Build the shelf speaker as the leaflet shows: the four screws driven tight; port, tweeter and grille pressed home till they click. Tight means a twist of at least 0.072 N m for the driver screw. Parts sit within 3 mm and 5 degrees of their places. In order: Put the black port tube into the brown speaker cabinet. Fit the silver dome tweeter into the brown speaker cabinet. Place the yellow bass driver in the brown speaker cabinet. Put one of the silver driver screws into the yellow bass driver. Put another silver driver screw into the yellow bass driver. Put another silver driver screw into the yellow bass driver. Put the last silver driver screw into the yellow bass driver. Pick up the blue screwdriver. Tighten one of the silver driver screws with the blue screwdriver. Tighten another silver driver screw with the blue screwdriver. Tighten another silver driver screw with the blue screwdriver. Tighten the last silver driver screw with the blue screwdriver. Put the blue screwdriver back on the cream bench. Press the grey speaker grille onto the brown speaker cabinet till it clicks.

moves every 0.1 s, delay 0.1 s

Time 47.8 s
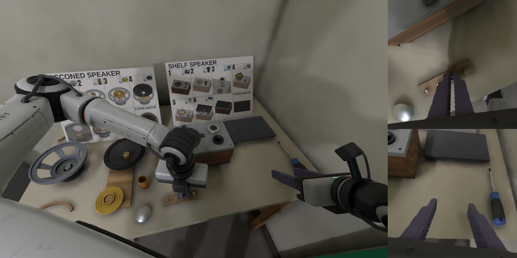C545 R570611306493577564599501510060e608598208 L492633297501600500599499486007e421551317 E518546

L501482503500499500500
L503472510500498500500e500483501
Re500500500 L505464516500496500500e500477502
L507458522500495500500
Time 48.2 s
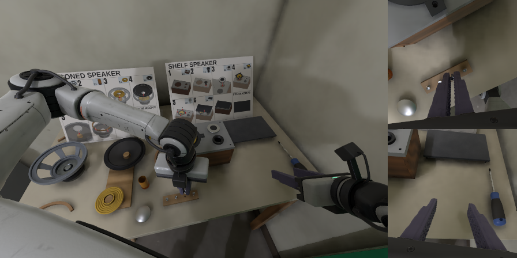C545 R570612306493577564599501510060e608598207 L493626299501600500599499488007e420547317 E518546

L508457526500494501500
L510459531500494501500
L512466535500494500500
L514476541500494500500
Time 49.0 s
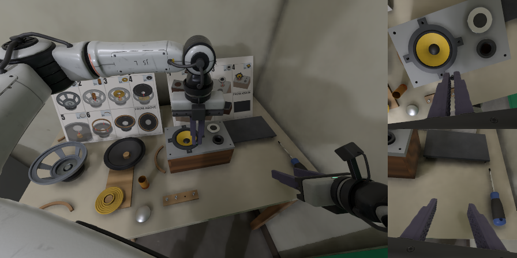C545 R570611306493577564599501510060e608598208 L503599330500600499600500505007e429534319 E518546

L510508531501496499500
L506512519501497499500
L502513507501498500500
L500509501
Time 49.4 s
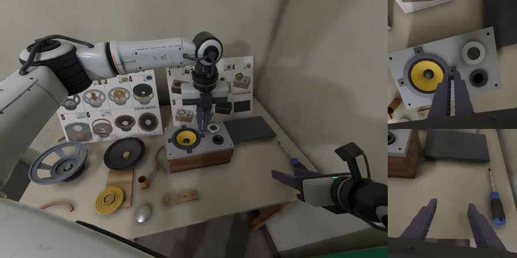C545 R570611306493577564599501510060e608598208 L507602343500600499599500511007e435536320 E518546

L500503500
hold
hold
L500502501
L500504501
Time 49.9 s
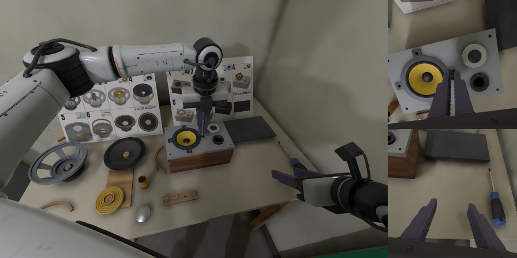C545 R570611306493577564599501510060e608598208 L507604343500600500599500511007e435537320 E518546

L500505500
L500505500
L500505500
L500505500
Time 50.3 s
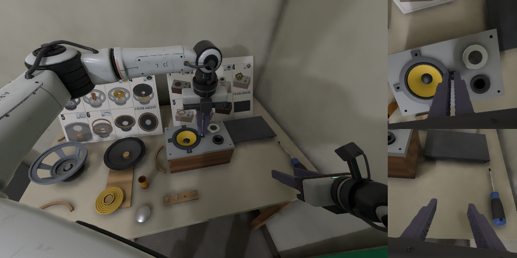C545 R570611306493577564599501510060e608598208 L507606344500600500599500511007e436538320 E518546

L500505500
L500504500
L500502500
hold
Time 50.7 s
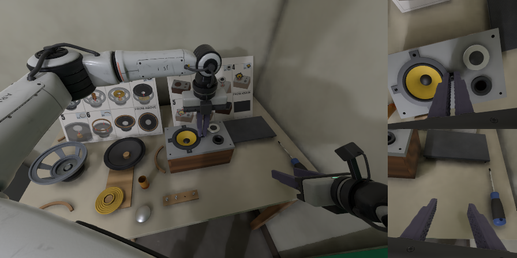C545 R570611306493577564599501510060e608598208 L507608343500600500599500511007e436538320 E518546

hold
L500502500500523500500
L500502500500546500500
L500502500500553500500e500499500
L500502500500554500500
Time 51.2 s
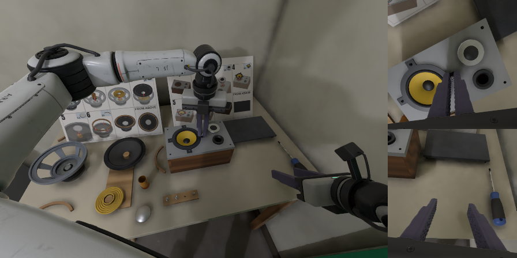C545 R570611306493577564599501510060e608598208 L507608343500600500598500478007e436539320 E518546

L500502500500554500500
L500502500500554500500
L500502500500554500500
L500502500500554500500
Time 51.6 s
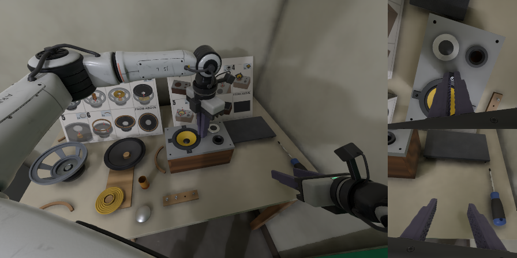C545 R570611306493577564599501510060e608598208 L508608343500600500551500414007e436539321 E518546

L500502500500554500500
L500502500500555500500
L500502500500555501500
L500501500500554501500
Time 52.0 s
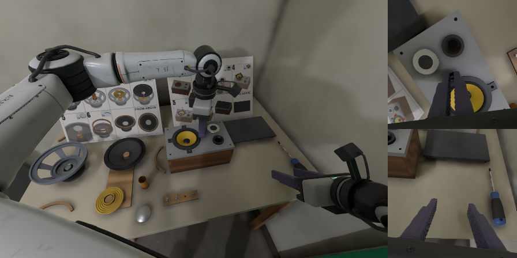C545 R570611306493577564599501510060e608598208 L508608343501600500471500404007e436539321 E518546

L500501500500554500500
L500501500500550500515
L500501501500531500500
hold
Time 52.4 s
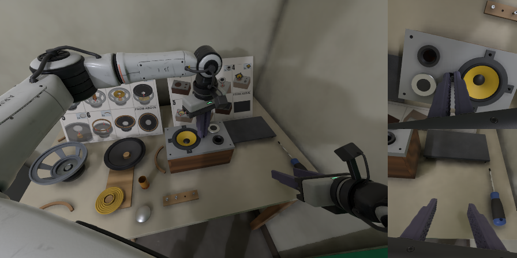C545 R570611306493577564599501510060e608598208 L508608343500600500411500454007e436540321 E518546

L500501500
L500499499500500500500
L500494500
L500489500
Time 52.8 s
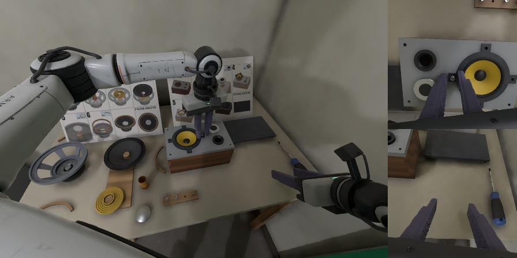C545 R570611306493577564599501510060e608598207 L507609343500600500407500462022e436540320 E518546

L500492500
hold
hold
L498497491500493500500
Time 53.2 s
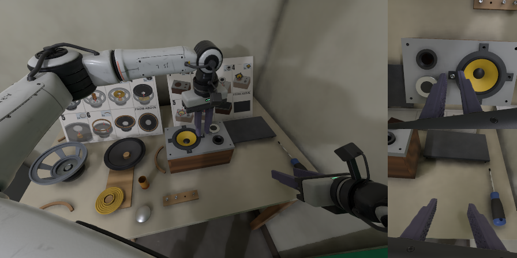C545 R570611306493577564599501510060e608598207 L507606343500600500407500462022e436539320 E518546

L497493481500487500500e492492499
L496490476500484500500
L495490474499482500500
L495491474499482500500
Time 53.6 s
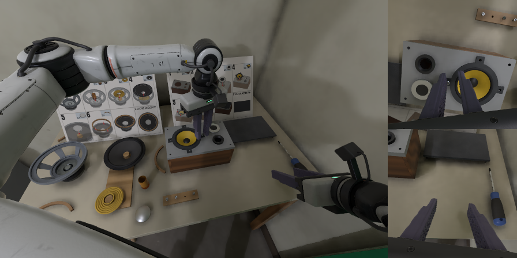C545 R570611306493577564599501510060e608598208 L506603336500600500415500448022e433536320 E518546

L495493474500482500500
L495495473500482500500
L495498473499482500500
L496503473499482500500
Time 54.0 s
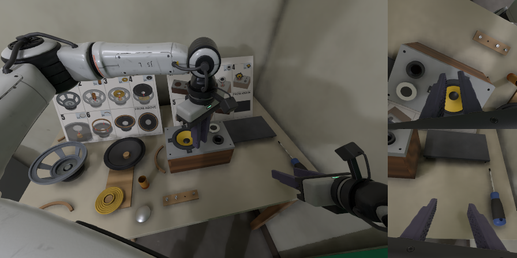C545 R570611306493577564599501510060e608598208 L504599324500600500432500426022e429534319 E518546

L496509474499482500500
L496514477499482500500
L496518480500482500500
L496521482500482500500
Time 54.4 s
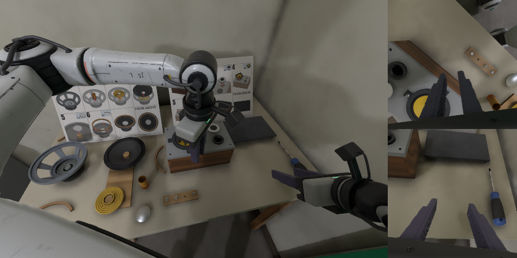C545 R570611306493577564599501510060e608598208 L502603313500600500455500411022e427535319 E518546

L497522483499482500500
L498523484499482500500
L498524485500482500500
L497524486500482500500
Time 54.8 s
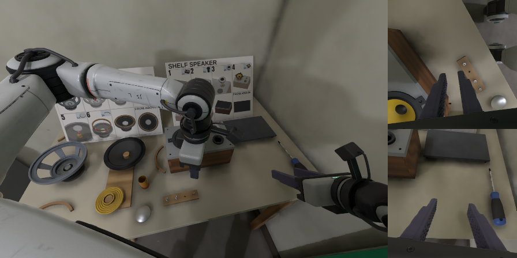C545 R570611306493577564599501510060e608598208 L501612306500600500482500402022e427540319 E518546

L498524487500482500500
L498525488500482500500
L498524490500483500500e503512499
L499520495500486500500e502510499
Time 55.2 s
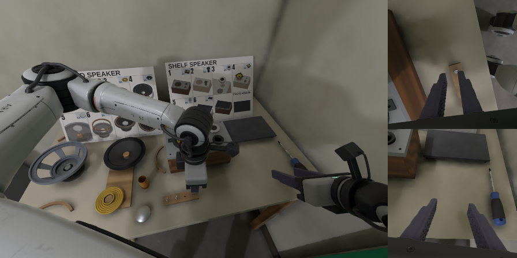C545 R570611306493577564599501510060e608598208 L500623300500600500510500400022e428546319 E518546

L500516499500490500500e500507500
L500509500500495499500e500505499
hold
L500499500500500500500
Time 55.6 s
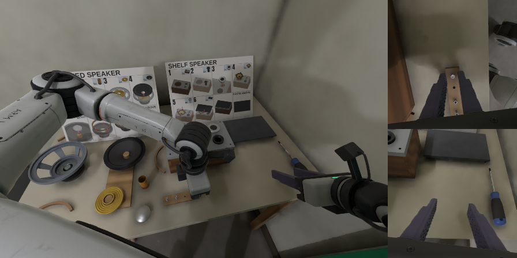C545 R570611306493577564599501510060e608598208 L500630298500600500525500403022e428550319 E518546

L500500500
L500501500
L500504499
L500506499
